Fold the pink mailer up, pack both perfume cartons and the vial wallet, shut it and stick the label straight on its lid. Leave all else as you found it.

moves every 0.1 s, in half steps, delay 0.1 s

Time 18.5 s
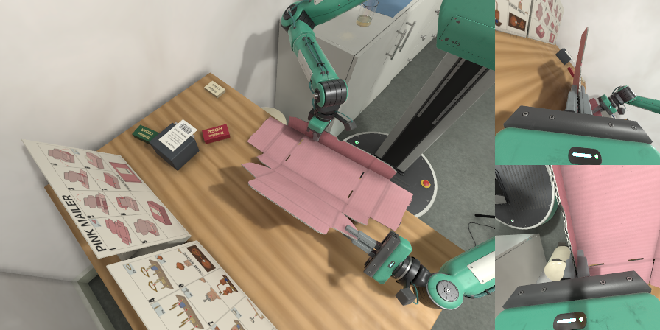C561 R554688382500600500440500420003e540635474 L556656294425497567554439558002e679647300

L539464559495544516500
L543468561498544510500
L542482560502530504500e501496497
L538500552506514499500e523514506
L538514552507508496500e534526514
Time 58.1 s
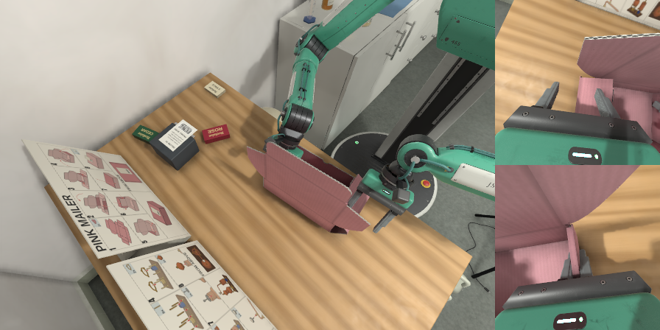C561 R512688344466585459421499561009e552652457 L565665301466583457421499561073e663606278

L464540534e456524536
L478544523500502500487e472524528
L492532511e488516515
hold
hold
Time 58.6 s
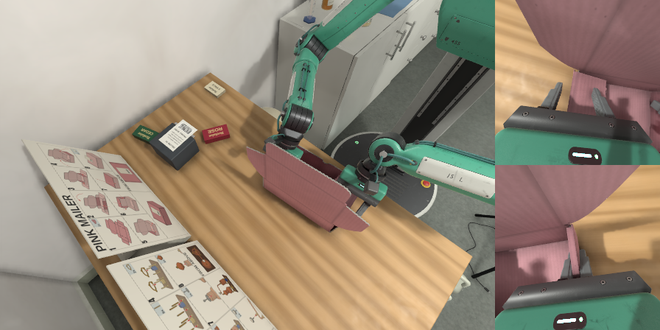C561 R512688344467585459421499562009e552651457 L558673306465583457421499561059e656610284

hold
hold
L497516504
L492530506499500498492
L493534504493500490500
L498528496486500482488
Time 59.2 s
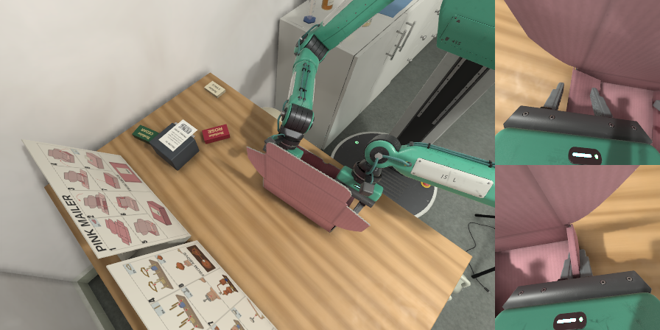C561 R512688344467585459421499561009e552652457 L557678307467583455421502562052e653612287

L503526492481500476500
L509524491481500476494
L512514492487500484500
L512504492e494494501
L510500493499500498464
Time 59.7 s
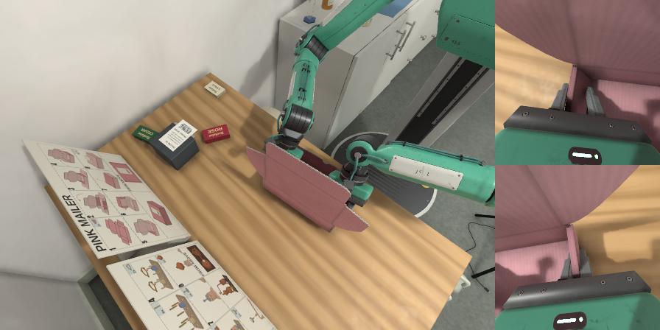C561 R512688344467585459421499562009e552652456 L557682306480581445423522560036e646612292

hold
hold
hold
hold
hold
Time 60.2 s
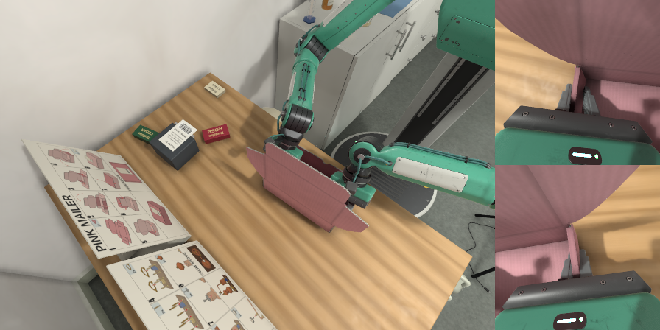C561 R512688344466585459422499562009e552652457 L558682305478582447423520561019e648611291

hold
hold
L504498500
L506494499
L508494498
hold
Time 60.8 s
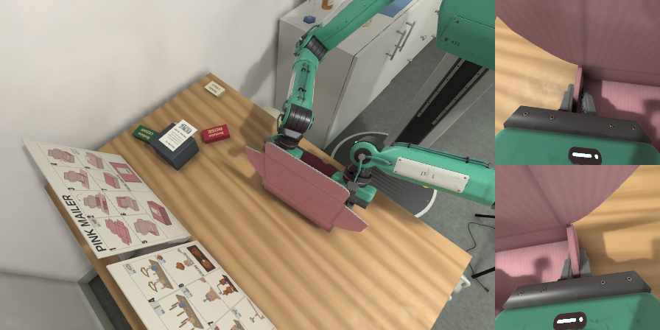C561 R512688344467585458421499562009e552652457 L559681305479581446423520561016e648611290

hold
hold
hold
L503502501507498505500
L499504503514498515500
L499506503516500519493
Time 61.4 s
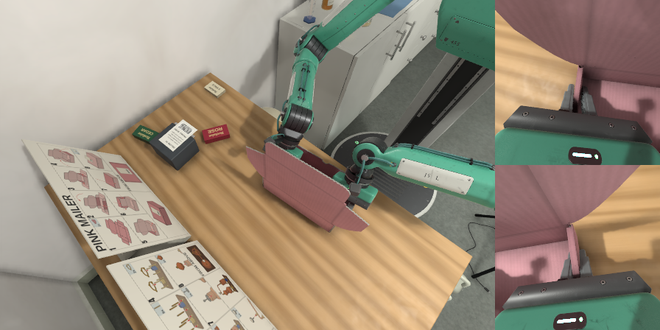C561 R512688344466585459421499562009e552652457 L558682305473583451422511561012e652612288

L499508503514500520500
L501518502508498512500e516512496
L503528501
L501532502
L501536502502500499497
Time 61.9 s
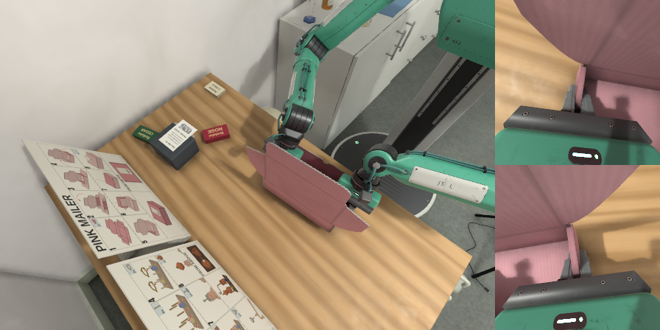C561 R512688344466585459421499562009e552652456 L558685305466583457421500562010e656615287

L501534502500500500500
L503532501
L503530501
hold
hold
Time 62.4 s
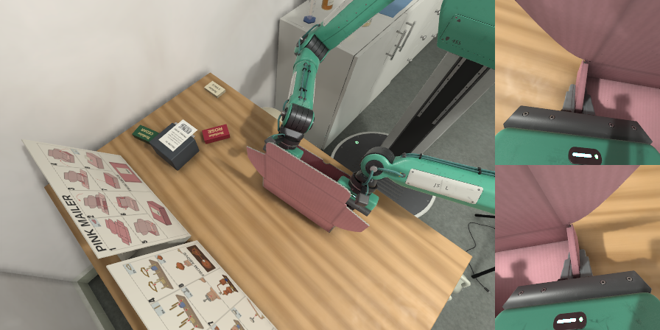C561 R512688344466585459422498562009e552652456 L558687305466584457421500562009e656616288

hold
hold
R501494497499500503519 L500508500499500503519
R501482497 L500484500
R502448499 L500440500e499470485
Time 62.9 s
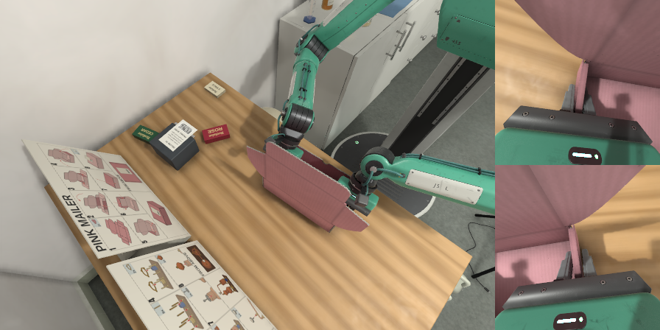C561 R512687343466585459422498562028e552652456 L558686305467584458421499562028e656616287

R502410504499502503500 L502400499497502504500e498446474
R497400511500504500500 L509392500497510504500
R484414522504506495509 L514410497499522503505
R452454547509516487500 L521434492499542507500
R424490570514526479508 L526454489498560510503e580458446
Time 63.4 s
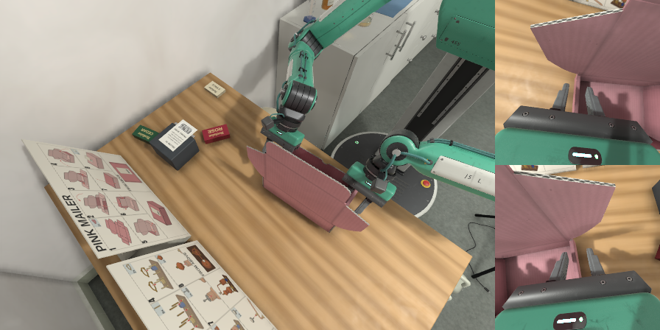C561 R507667349467587464426499567037e545646456 L560663305456582464434498575033e663604278

R413508585517532476500 L531466491498570510500e592456446
R410510588517532476509 L534466492501574511504e595456454
R409510591517532476500 L538468494501574511500e594456461
R412508587517532476508 L539470493501572511504e577444470
R421508578516530478500 L535472493500566509500
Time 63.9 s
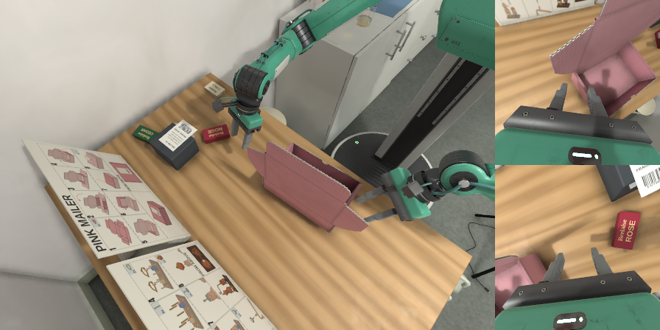C561 R482670372481597486449503586062e539638458 L569654303436577501495495600044e687591266

R430506569513526482500 L531472491500558509500e539434484
R435506567513524482508 L529474490500552509503e529442490
R433506568513524482500 L525474487500548509500e529478494
R434504565511524483500 L520474487499548507500e533532499
R456502545510518488500 L513472478499546507500e526556502
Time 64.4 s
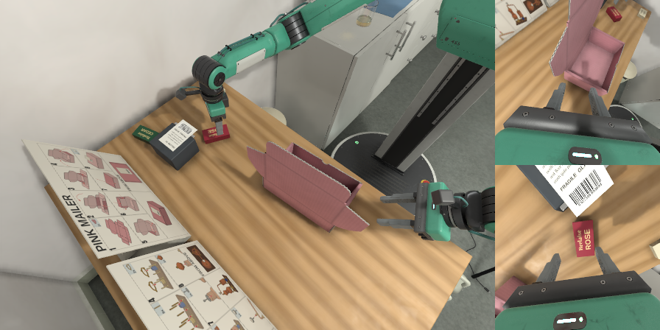C561 R463672390498600500470499595070e532630454 L576647300439572531542497591047e697583263

R483498520 L502470465499544507500
R500498504 L481466449500530504500
L458464436501516502503
L462472448
L482488478
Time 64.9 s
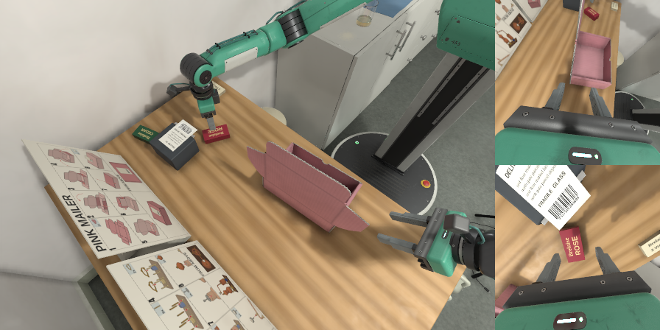C561 R461673393500600503474497596070e531628453 L569639286445570546562498578050e692589265

Le494496501
hold
hold
hold
hold
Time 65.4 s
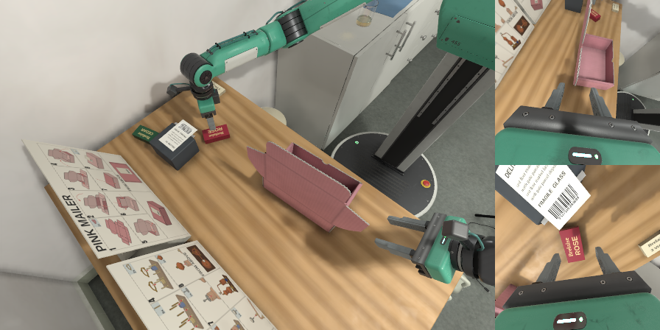C561 R461673393499600503474497596070e531628453 L569639286445570545562498578050e692589265

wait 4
R503496501
hold
hold
R512524494500498500500
R521550485500494500495
R518558486
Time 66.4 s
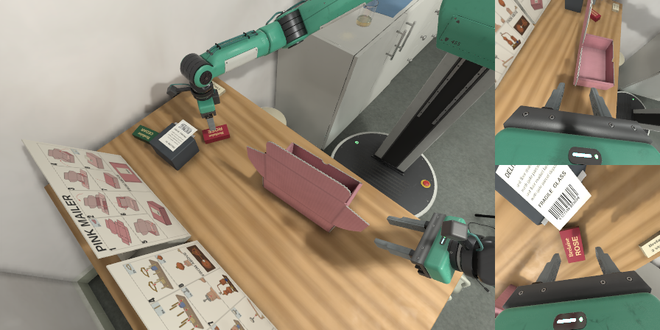C561 R462676392500600503472497596070e532631452 L569639286445571545562498578050e692589265

R508550494
R504548498
R503542501
R503524501
hold
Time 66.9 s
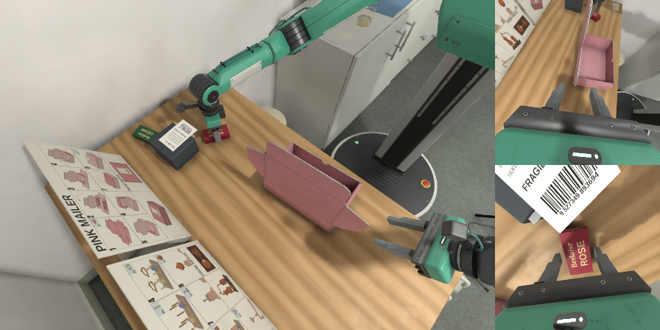C561 R464690391500600503471497596065e535634451 L569639286445571545562498578050e692589265

R503498501
R503498501500500500497
hold
hold
R503496501500500500496
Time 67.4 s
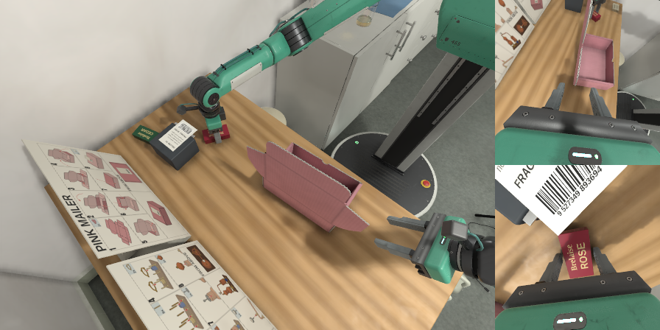C561 R464690391500600503471497596062e535634450 L569639286445571545562498578050e692589265

hold
R503496501500500500496
hold
R503498501498500501496
hold
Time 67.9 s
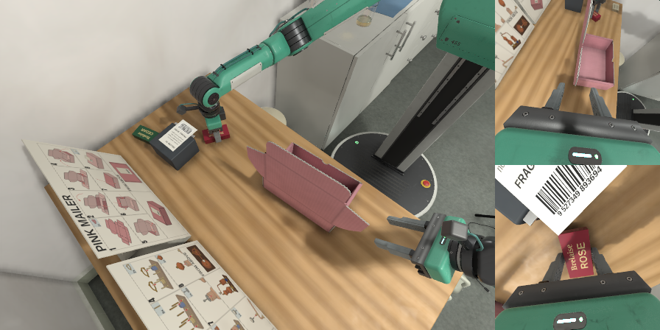C561 R464690391500600503471497596050e535634451 L569639286445571545562498578050e692589265

R503498501500500500496
hold
R502496499500500500496
R503496501500500500505
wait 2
R521462501
